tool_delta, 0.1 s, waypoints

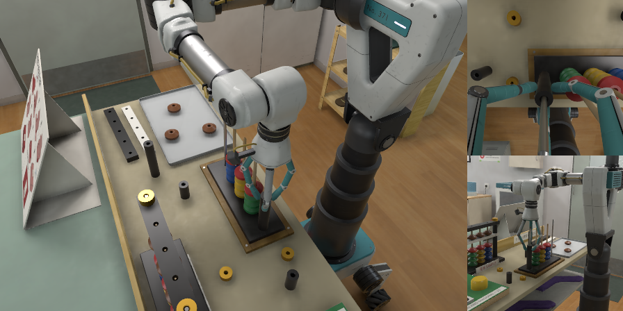R 72 633 483, -1 100 0, 9 0 100, 26, tips 0 -21 199, 15 9 199, -17 9 199. Base. Camera 765, 0 71 70, 100 0 0

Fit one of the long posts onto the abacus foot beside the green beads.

R500500440500499498520t500489500i512506500m490506500 B501500500
